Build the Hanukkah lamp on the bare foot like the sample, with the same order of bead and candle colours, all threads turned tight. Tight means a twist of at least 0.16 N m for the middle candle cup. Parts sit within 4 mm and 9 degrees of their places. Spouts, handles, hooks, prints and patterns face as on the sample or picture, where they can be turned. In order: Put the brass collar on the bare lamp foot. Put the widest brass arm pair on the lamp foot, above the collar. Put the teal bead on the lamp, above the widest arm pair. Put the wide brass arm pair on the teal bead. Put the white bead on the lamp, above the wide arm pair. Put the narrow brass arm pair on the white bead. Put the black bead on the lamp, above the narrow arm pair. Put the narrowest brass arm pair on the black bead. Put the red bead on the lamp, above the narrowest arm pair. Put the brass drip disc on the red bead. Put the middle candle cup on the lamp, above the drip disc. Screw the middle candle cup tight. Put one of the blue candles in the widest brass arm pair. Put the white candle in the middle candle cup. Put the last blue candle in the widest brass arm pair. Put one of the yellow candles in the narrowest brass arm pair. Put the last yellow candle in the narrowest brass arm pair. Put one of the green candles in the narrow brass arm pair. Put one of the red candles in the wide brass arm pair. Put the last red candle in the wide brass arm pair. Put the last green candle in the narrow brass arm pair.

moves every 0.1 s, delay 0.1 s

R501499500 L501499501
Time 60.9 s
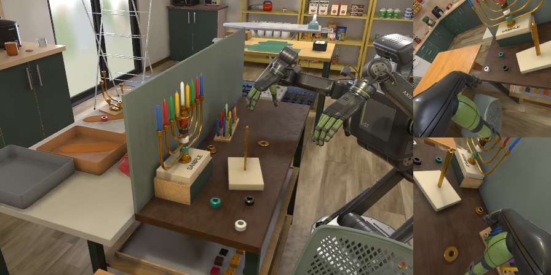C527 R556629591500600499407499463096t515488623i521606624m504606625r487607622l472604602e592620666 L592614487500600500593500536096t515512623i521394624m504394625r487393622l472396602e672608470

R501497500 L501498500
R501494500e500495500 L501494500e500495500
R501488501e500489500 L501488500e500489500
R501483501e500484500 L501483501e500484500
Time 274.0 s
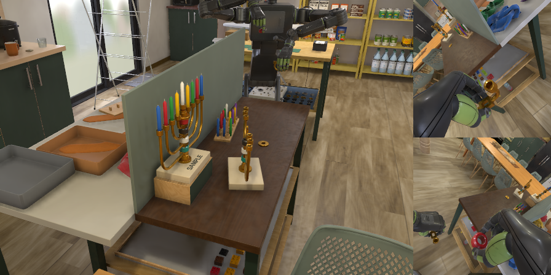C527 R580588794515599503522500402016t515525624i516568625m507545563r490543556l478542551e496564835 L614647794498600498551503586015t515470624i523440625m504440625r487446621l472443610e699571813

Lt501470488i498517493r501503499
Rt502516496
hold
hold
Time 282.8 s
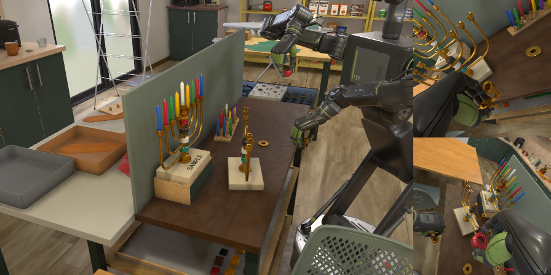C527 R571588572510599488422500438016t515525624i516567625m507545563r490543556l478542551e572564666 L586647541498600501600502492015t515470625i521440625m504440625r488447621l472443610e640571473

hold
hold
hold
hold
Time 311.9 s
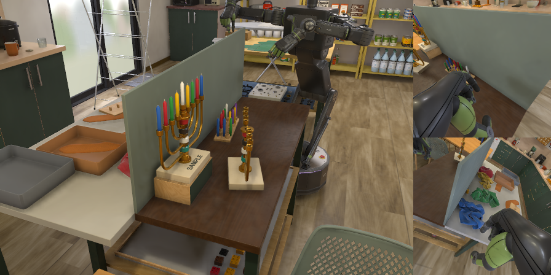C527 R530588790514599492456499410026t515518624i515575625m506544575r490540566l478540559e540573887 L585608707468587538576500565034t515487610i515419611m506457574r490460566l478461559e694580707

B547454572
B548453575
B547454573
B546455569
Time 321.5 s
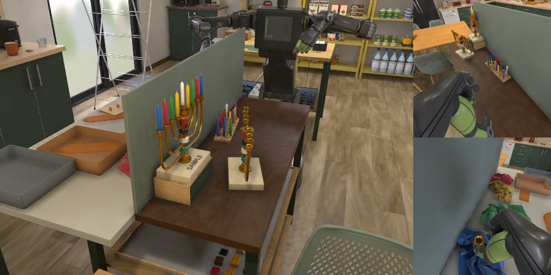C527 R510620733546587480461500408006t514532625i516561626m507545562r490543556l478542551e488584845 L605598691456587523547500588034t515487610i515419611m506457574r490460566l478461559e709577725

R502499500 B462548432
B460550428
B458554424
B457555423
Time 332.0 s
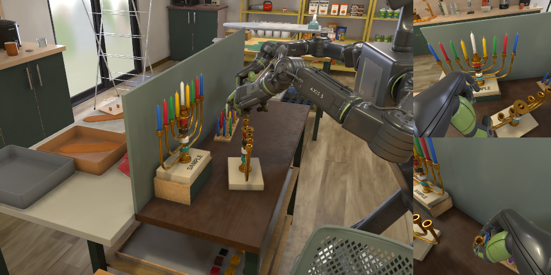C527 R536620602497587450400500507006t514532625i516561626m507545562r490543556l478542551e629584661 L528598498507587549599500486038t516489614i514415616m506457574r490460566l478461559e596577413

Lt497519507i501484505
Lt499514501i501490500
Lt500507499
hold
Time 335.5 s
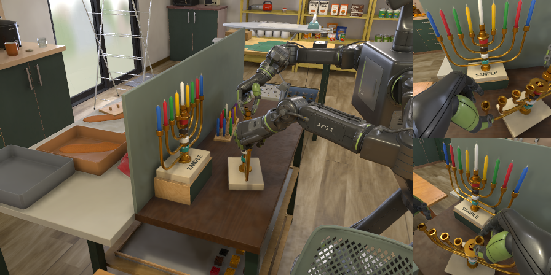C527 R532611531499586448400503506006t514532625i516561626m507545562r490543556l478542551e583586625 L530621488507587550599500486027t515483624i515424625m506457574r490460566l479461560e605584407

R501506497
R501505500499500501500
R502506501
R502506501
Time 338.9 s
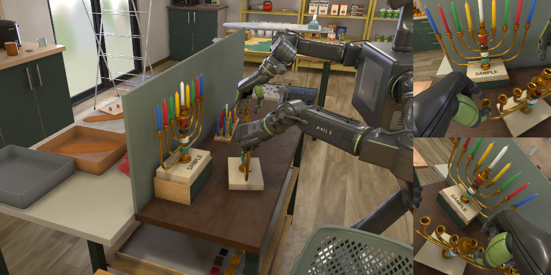C527 R532609528500600500400500507022t515521624i515573626m507543574r490541566l479539560e574568602 L529623488507587550599500486007t515469624i516440625m507455563r490457556l478458551e605585407

Rt500481502i502519502m498512533r499501525l501498514
Rt500472500i504527499m497542547r497526550l499510538
Rt501475497i502521497m498555537r497554548l494542545
Ri504512497m500543515r498562526l492562526
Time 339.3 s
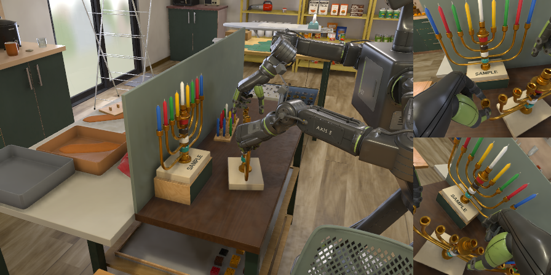C527 R532609528500600500400500507071t515498625i518598626m504568619r488553608l479542590e574568602 L529623488507587550599500486007t515469624i516440625m507455563r490457556l478458551e605585407

Rm501523501r500535505l495549504
Rm500512500r501514499l499525494
Rm500507500r500507499l500509496
Rl500505497
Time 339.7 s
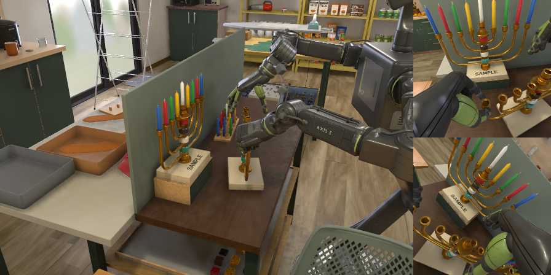C527 R532609528500600500400500507096t515488623i521603625m504605626r488604622l472602604e574568602 L529623488507587550599500486007t515469624i516440625m507455563r490457556l478458551e605585407

hold
Rr500501500
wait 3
R501500501t500509502i500497500m500495500r500495500l500495503
R501501501t500518502i500490500m500488500r500488500l500489505
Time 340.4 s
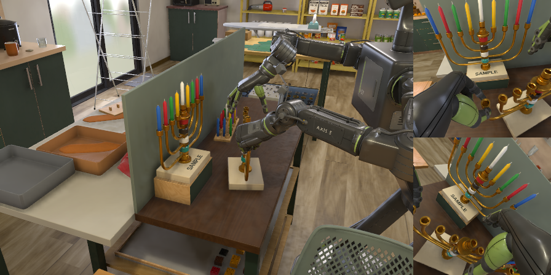C527 R532609528500600500400500507096t515488623i521602625m504606625r487607622l473602603e574568602 L529623488507587550599500486007t515469624i516440625m507455563r490457556l478458551e605585407

R501503501m500488500r500489500l500489505
R501503501t499511500i500493499m500488500r500489500l500488503
R501503501t499510499i500491499m500488500r500489500l500488501
R502502501t500511500i500489500m500488500r500489500l500490500
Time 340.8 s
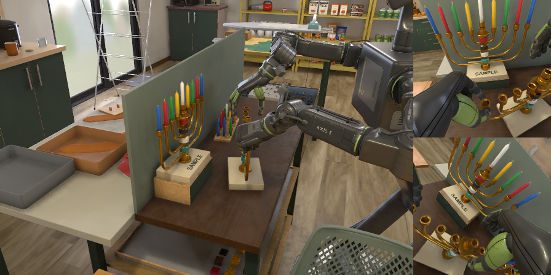C527 R531610528500600500400500507069t515506625i521591626m504590625r487592622l473585610e574569602 L529623488507587550599500486007t515469624i516440625m507455563r490457556l478458551e605585407

R502503501t500512500i500489500m500488500r500488500l500491499
R501503501t500510500i500488500m500488500r500488500l500491499
R501503501t500509500i500488500m500488500r500488500l500496500
R502503501t500500499i500499500m500499500r500493500
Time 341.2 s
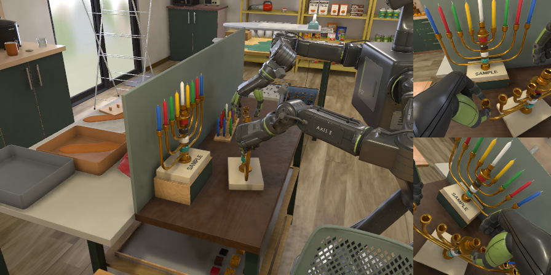C527 R532612528500600500400500507039t515520624i521575626m504574625r487576622l473572609e574569602 L529623488507587550599500486007t515469624i516440625m507455563r490457556l478458551e605585407

R502503501t501510498i500495499m500497499r500494500l500498500
R501503501t500503500i500495500m500496500r500496500
R501503501i500495500
R502503501t500502500i500498500m500499500
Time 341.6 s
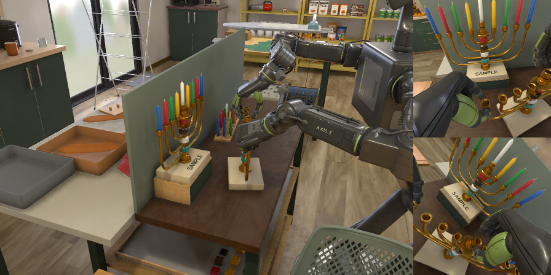C527 R532614528500600500400500507027t515526624i521568625m504568625r487568622l473570609e574570602 L529623488507587550599500486007t515469624i516440625m507455563r490457556l478458551e605585407

R502502501t501515496i500493498m500496498
R501502501t500503499i500497499m500498499
R501501501t500495502i500502501m500500501
R500501501t499493502
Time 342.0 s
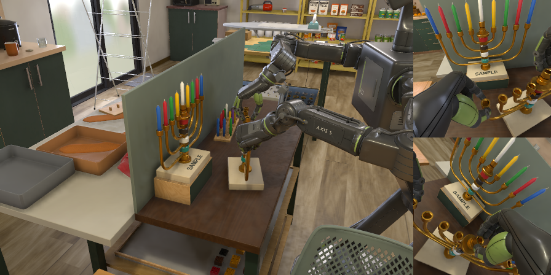C527 R532615528500600500400500507019t515531623i521564624m504566624r487568622l473570609e573571602 L529623488507587550599500486007t515469624i516440625m507455563r490457556l478458551e605585407

Rt500496501
Rt500499500
hold
Rt500501500
hold
R497498499
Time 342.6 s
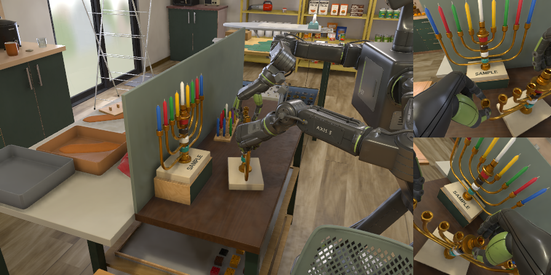C527 R532616528500600500400500507027t515526625i521568626m504567626r487568622l473570609e573571602 L529623488507587550599500486007t515469624i516440625m507455563r490457556l478458551e605585407

R493498496
R497498489
R503499483
R511499482
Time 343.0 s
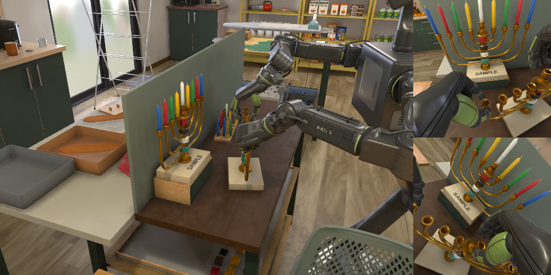C527 R530615524500600500400500506027t514525625i521568626m504567626r487568622l473570609e573571597 L529623488507587549599500486007t515469624i516440625m507455563r490457556l478458551e605585407

R517499488
R514499505
R508499521 L502498502
R505500530r500494498
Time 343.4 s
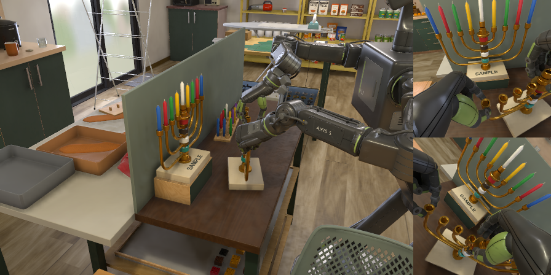C527 R534615522500600500400500506026t515526625i521568626m504567626r487573623l473570609e573571599 L529623488507587550599500486007t515469624i516440625m507455563r490457556l478458551e605585407

R503500531r500494498
R495500523m499493498r500499500
R486500511i500494499
R486500495m500500499
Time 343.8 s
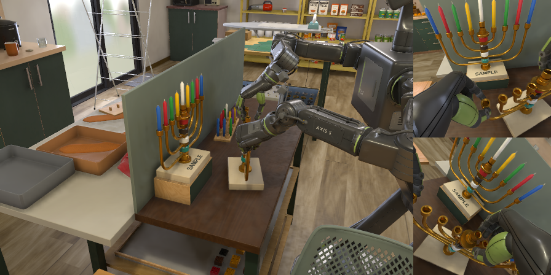C527 R533615532500600500400500506026t515526625i521569626m504567625r487567621l473570609e574571606 L529623488507587549599500486007t515469624i516440625m507455563r490457556l478458551e605585407

R492500482i500499500m500501500
R500499477
R505498477
R511499482t503503499
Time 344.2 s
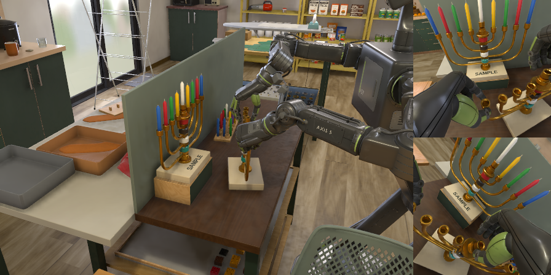C527 R530615526501600500400501506028t513524625i521567626m504567625r487568622l473570609e573571599 L529623488507587550599500486007t515469624i516440625m507455563r490457556l478458551e605585407

R517499489t501501500
R514499506
R508499521e503503520
R505499530e504506525
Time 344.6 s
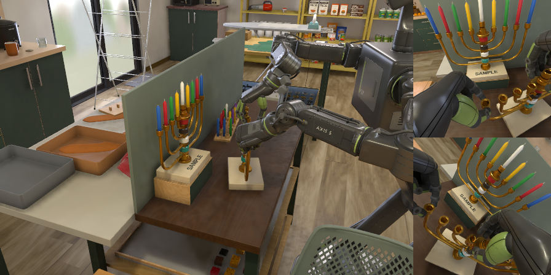C527 R534615522500600500400500506026t515527625i521567626m504568625r487573623l473570609e573570599 L529623488507587550599500486007t515469624i516440625m507455563r490457556l478458551e605585407

R503500531r501494498e505503525
R494500522m499493499r500499499e503503515
R486500512e501502505 Lt500488496
R487499495500500500500i500497499m500499500r500501501
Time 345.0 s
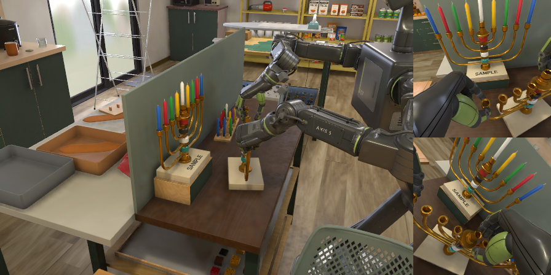C527 R534616531500600500400500506027t515527625i521570626m504568625r488567621l473570609e574572606 L529623488507587549599500486007t515469624i516440625m507455563r490457556l478458551e605585407

R493500482
R499499477
R504498477i500501500m500501500
R511499482
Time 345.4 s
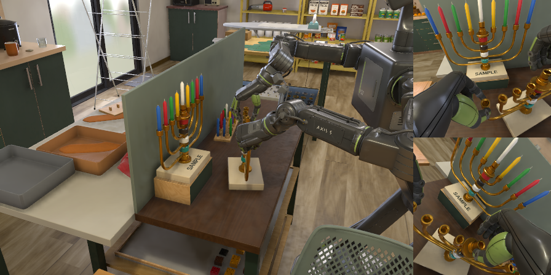C527 R530616526500600500400500506027t514525625i521567625m504567626r488568622l473570609e573571599 L529623488507587550599500486007t515469624i516440625m507455563r490457556l478458551e605585407

R517499489
R514499506
R508499521
R505499530r500494498
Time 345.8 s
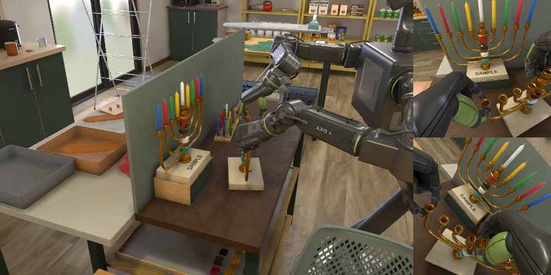C527 R534616521500600500400500506026t515526625i521567625m504568626r488573623l473570609e572571596 L529623488507587550599500487007t515469624i516440625m507455563r490457556l478458551e605585407

R503499531m500497499r500494498
R494500522m500493498r500499500
R486500511i499494499m500497499
R487500495
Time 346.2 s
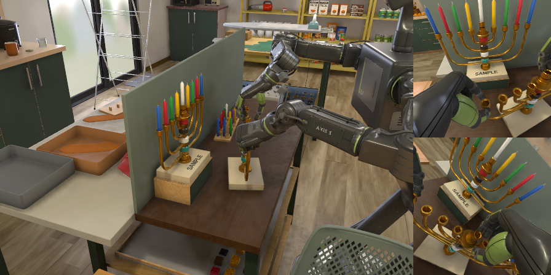C527 R534616531500600500400500506027t515527625i521570626m504568625r488567621l473570609e574571606 L529623488507587549599500487007t515469624i516440625m507455563r490457556l478458551e605585407

R493500483i500499500m500501500
R499499477
R504498477
R511499482
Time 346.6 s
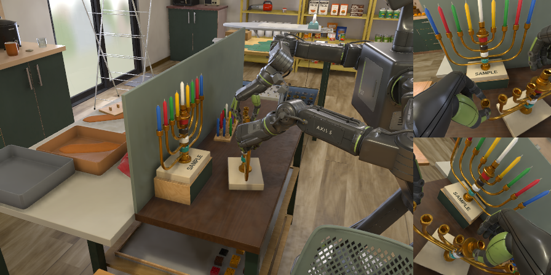C527 R530616524500600500400500506027t514525625i521567625m504568625r488567622l473570609e573571597 L529623488507587550599500487007t515469624i516440625m507455563r490457556l478458551e605585407

R517499489
R514499506
R508499521e502506518
R505500530e504505525
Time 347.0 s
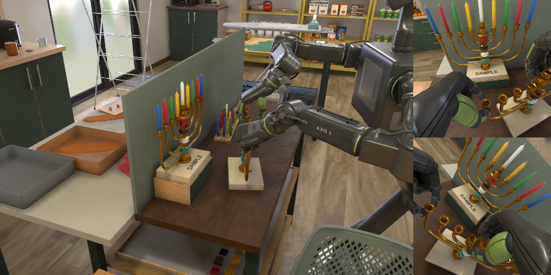C527 R534616521500600500400500506026t515526625i521567625m504568625r488573623l473570609e572570596 L529623488507587550599500487007t515469624i516440625m507455563r490457556l478458551e605585407

R503500531r500495498e505502524
R495500522m499493499r500499499
R487500513m500497500
R488499505i499496499m500499500r500501501
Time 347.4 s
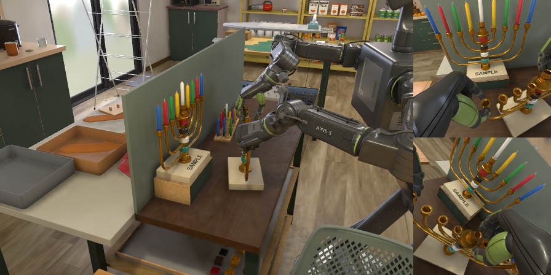C527 R534616531500600500400500506027t515527625i522570626m504568625r488567621l473570609e574572606 L529623488507587550599500487007t515469624i516440625m507455563r490457556l478458551e605585407

R495499501i500499500m500501500
hold
Ri500501500
R501499500
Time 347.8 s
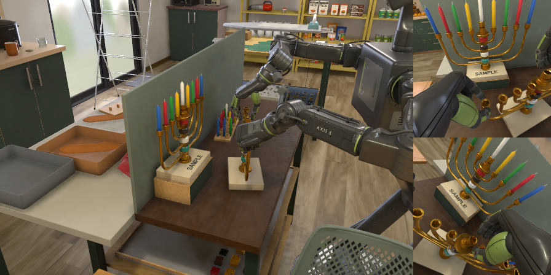C527 R530616532500600500400500506025t515527625i521567625m504568625r488568622l473570609e574572606 L529623488507587550599500487007t515469624i516440625m507455563r490457556l478458551e605585407

R499499493 L503498501
R498499483 L504499501
R500499478 L504499500
R504498476 L504499500
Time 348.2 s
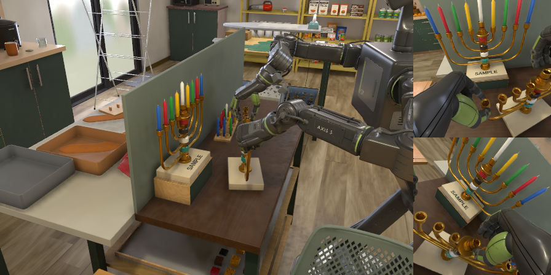C527 R530616529500600500400500506028t512524625i521567625m504568625r488568622l473570609e573572602 L530623488507587549599500487007t515469624i516440625m507455563r490457556l478458551e605585407

R511498481t503503499
R517499489t501501499
R514499506
R507499521t499499500
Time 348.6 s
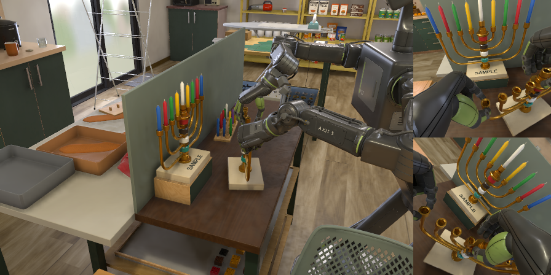C527 R533616520500600500400500506026t516527624i521567625m504568625r488569622l473570609e572571595 L531623488507587550599500487007t515469624i516440625m507455563r490457556l478458551e606585406

R504499530r500495499
R502500531r500496499
R494500522m500494498
R486500510i499495499m500498499
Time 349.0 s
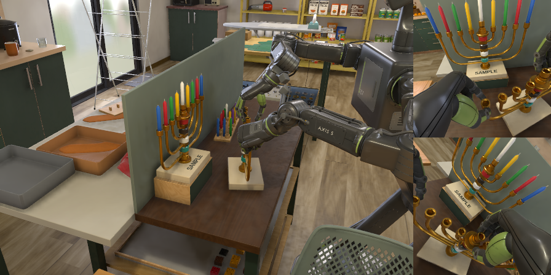C527 R534616531500600500400500506028t515526624i522571626m504568625r488567622l473570609e574571606 L531623488507587550599500487007t515469624i516440625m507455563r490457556l478458551e606585406

R487499494r500501500
R493499482
R499499477
R504499477t504503500
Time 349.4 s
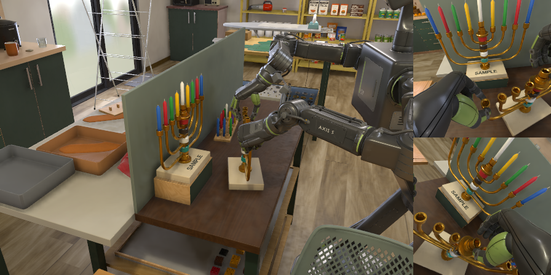C527 R530616529500600500400500506028t512524624i521567625m504567625r488568622l473570609e573571602 L531623488507587550599500487007t515469624i516440625m507455563r490457556l478458551e606585406

R512499482m500500501
R517499489
R514499506e500505504
R507499521r500498500e503504520
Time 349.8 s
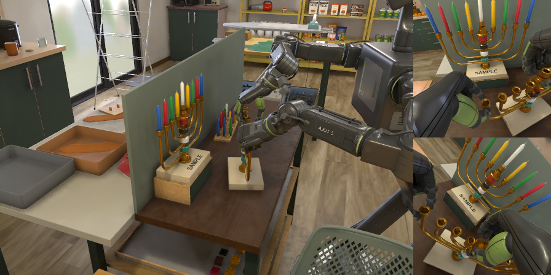C527 R534616520500600500400500506026t515526624i521567625m504567626r487571622l473570609e572571596 L531623488507587550599500487007t515469624i516440625m507455563r490457556l478458551e606585406

R504499530e505502526 Le499499501
R503500531r500495499
R495499522m500495498r500499499
R487500512
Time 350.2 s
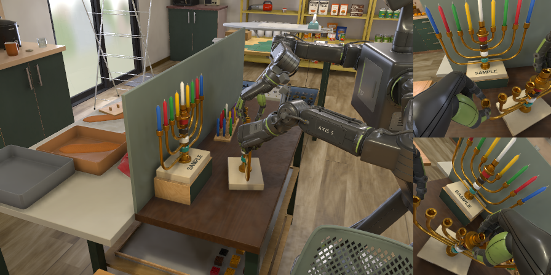C527 R534616530500600500400500506028t515526624i522571626m504568626r488567622l473570609e574572606 L530623488507587550599500487007t515469624i516440625m507455563r490457556l478458551e606585406

R491499495r500501500
R500500482
R504499477
R503498478
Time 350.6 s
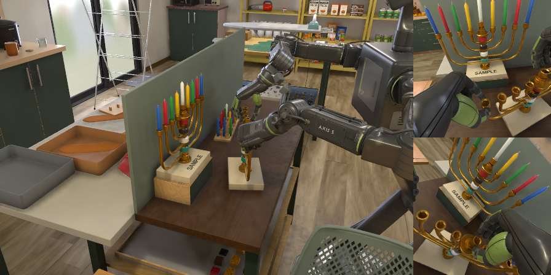C527 R531616528500600500400500506025t515527624i521567625m504567625r488568621l473570609e573572602 L531623488507587550599500487007t515469624i516440625m507455563r490457556l478458551e606585406

R507499482
R511499489
R510499506
R507499521
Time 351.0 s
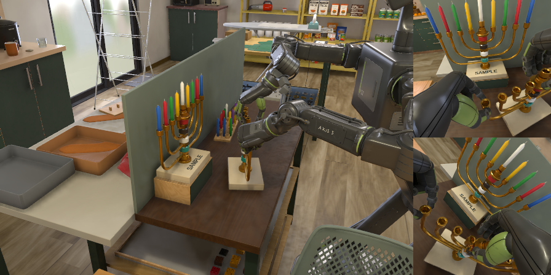C527 R533616520500600500400500507025t515527624i521567625m504567625r487570622l473570609e572571595 L531623488507587550599500487007t515469624i516440625m507455563r490457556l478458551e606585406

R505499530r500494499
R503500531r500495499
R498500522m499494499r500499500
R492500511
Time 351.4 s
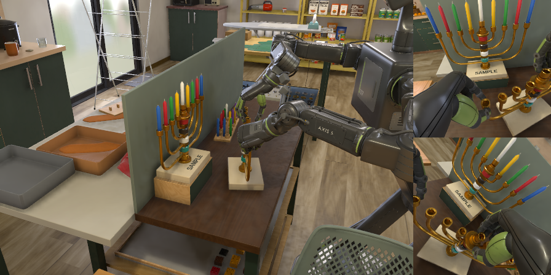C527 R534616531500600500400500506028t515527624i522571626m504568625r488567621l473570609e574571606 L531623488507587550599500487007t515469624i516440625m507455563r490457556l478458551e606585406

R493499494i500496500m500500501r500501500
R496499482i500499500m500501500r500501500
R499499477
R501499479i500501500
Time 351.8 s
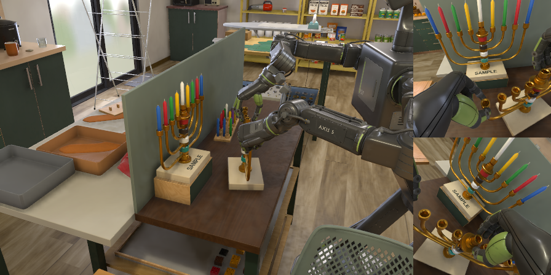C527 R532616528500600500400500506025t515527624i521566625m504567626r488568621l473570609e573571602 L531623488507587550599500487007t515469624i516440625m507455563r490457556l478458551e606585406

R507499483
R512499490 L502498502
R510499506
R506499521e502506518
